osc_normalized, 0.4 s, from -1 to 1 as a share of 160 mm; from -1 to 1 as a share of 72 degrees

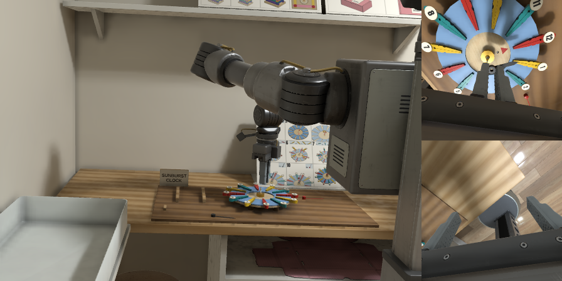R 402 -282 259, 0 0 -100, -50 -87 0, 110. L 517 251 86, 0 -1 -100, 84 -54 1, 11. Camera -963 526 488, 98 -6 -19, -6 -100 5

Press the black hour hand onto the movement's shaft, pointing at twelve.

[0.000, 0.002, 0.001, 0.000, 0.000, 0.000, -1.00, -0.020, 0.037, -0.007, 0.004, 0.002, 0.027, 0.88]
